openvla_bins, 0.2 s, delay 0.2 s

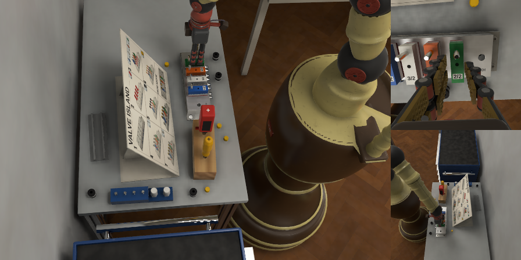R 1 -266 1470, -8 46 88, -10 -89 45, 27. Base. Camera 1280, 7 -46 -89

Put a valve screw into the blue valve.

122 119 91 129 123 121 32 128 128 128
